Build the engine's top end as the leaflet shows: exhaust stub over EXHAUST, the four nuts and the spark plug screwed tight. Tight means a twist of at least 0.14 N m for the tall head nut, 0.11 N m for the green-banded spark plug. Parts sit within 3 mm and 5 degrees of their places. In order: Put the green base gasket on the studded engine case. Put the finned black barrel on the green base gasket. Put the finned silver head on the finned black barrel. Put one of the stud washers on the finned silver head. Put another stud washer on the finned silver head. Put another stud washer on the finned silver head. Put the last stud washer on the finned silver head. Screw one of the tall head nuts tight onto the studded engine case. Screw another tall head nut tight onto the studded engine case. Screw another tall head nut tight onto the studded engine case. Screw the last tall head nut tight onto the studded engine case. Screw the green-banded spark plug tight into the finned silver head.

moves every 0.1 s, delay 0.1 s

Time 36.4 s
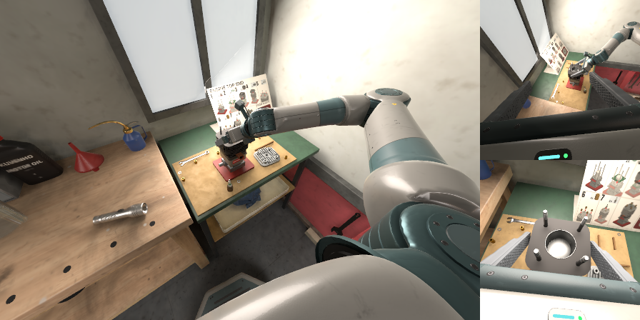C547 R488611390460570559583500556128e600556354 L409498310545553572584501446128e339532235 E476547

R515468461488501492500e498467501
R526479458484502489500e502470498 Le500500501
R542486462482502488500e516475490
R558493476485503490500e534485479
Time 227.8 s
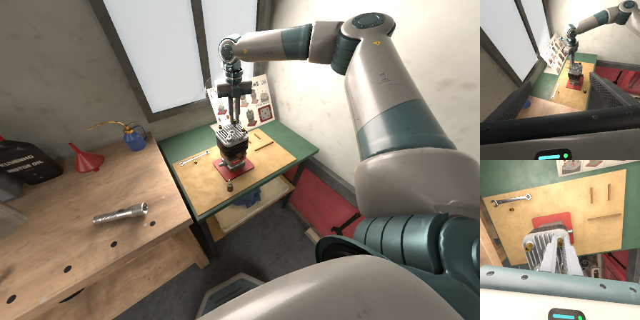C547 R493599400500600500600500507012e567520360 L409498310545552572584501446128e339533235 E476547

R500500499500571500500
R500500499500572500500e493488497
R500500499500572500500
R501500499500572500500
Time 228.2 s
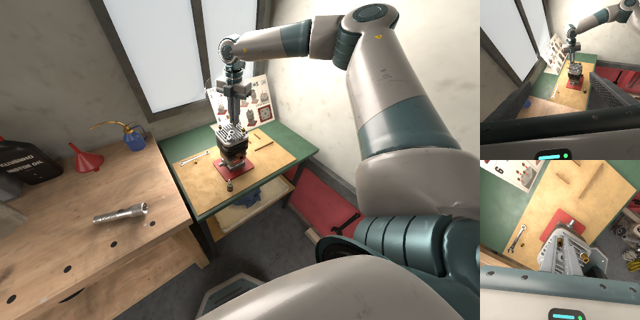C547 R492599400500600500574500433012e566516359 L409498310545552572584501446128e339533235 E476547

R501500499500571500500
R500500499500571500500
R500500499500559500500
R500500499500538500500
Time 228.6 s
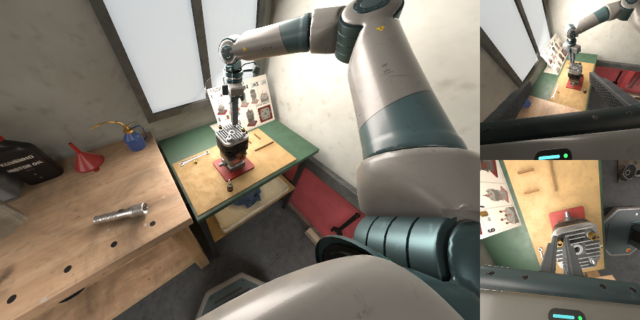C547 R492599400500600500505500400012e565512358 L409498310545552572584501446128e339533235 E476547

R500500499500519500514
R500500499500507500509
R501499499500490500500
R501498499500466500500e500505502
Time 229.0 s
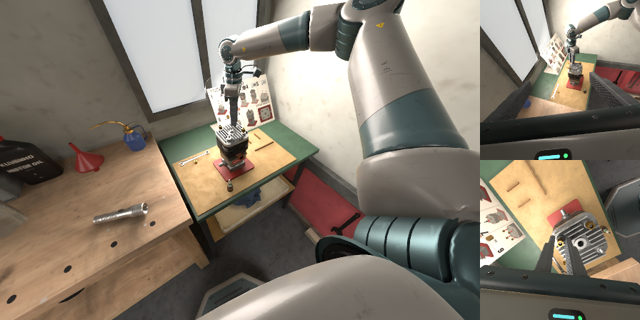C547 R492599399500600500491500400021e565512357 L409498310545552572584501447128e340533235 E476547

R502498499500446500500
R501499499500435500500
R501500499500431500500
R501499499500429500500
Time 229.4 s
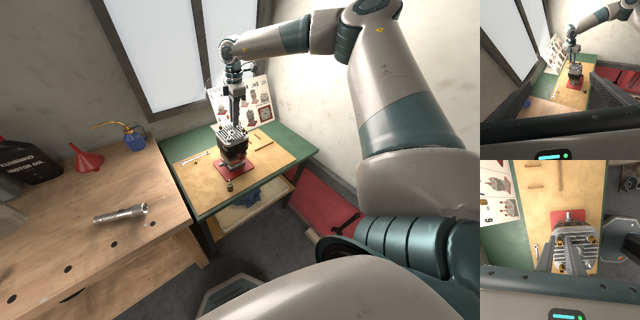C547 R492599399500600500554500416021e566515359 L409498310545552572584501446128e339533235 E476547

R501499499500429500500
R501499499500429501500e501513504
R501499499500429501500
R501499500500428501500
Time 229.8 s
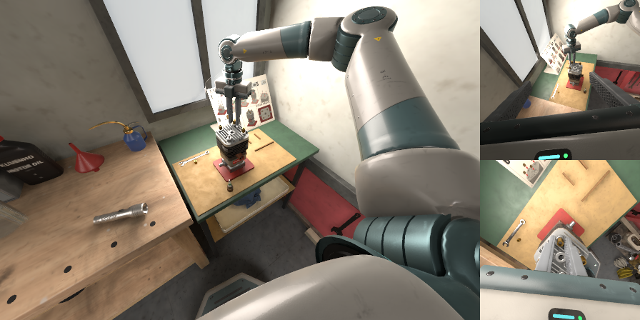C547 R492599399500600499598500480021e567519360 L409498310545552572584501446128e339533235 E476547

R501499500500428500500
R501500499500428500500e499510503
R501500499500429500500
R501499499500429500500
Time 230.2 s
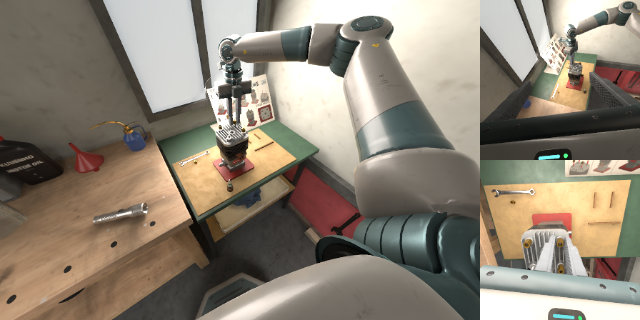C547 R492599399500600499582500557021e568522360 L409498310545552572584501446128e339533235 E476547

R501499499500429500500
R501499499500428501500
R501499499500428501500e500509502
R502500499500429500500
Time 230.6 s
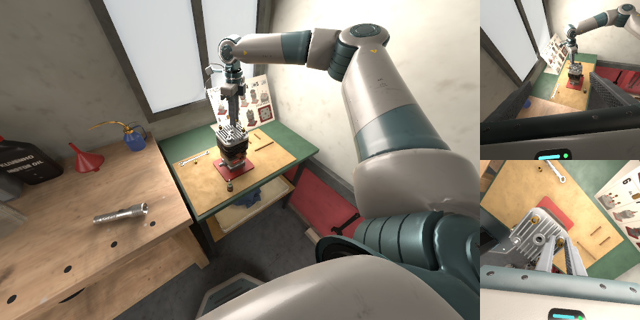C547 R492599399500600500516500599021e569526361 L409498310545552572584501446128e339533235 E476547

R501499499500429500500
R501499499500429500500
R501499499500428500500e498508502
R501500499500428500500
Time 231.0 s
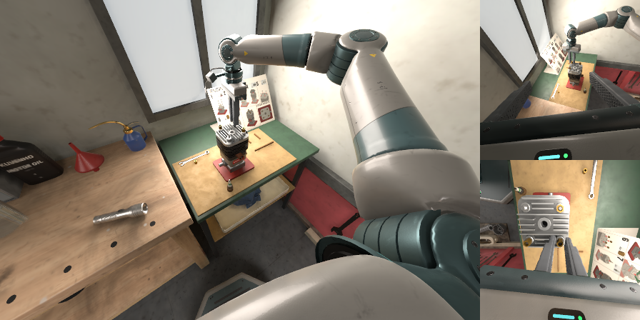C547 R493599399500600500440500580021e569528362 L409498310545552572584501446128e339532235 E476547

R500499499500428500500
R500499499500429500500
R501499499500429500500e497506502
R501500499500429500500
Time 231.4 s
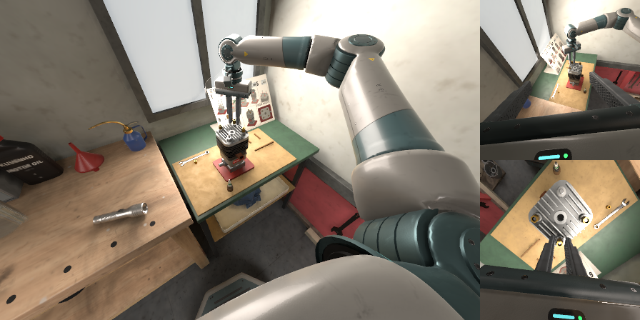C547 R492599399500600500401500512021e569530362 L409498310545552572584501446128e339532235 E476547

R501499499500440500500
R501499499500462500500
hold
hold
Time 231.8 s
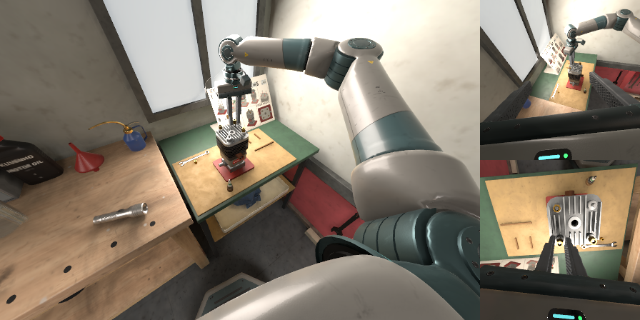C547 R492599399500600500408500461021e570531362 L409498310545552572584501446128e339532235 E476547

hold
hold
R501499499500500500485
R501499499500504500500
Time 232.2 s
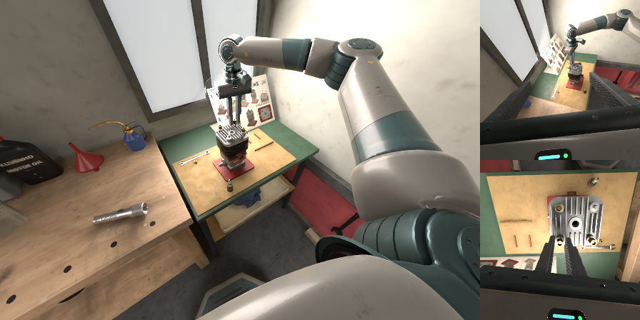C547 R493599399500600500409500460013e570531362 L409498310545552572584501446128e339532235 E476547

R501499499500522500500
R501499499500543500500
R501500499500559500500e495494500
R501500499500566500500
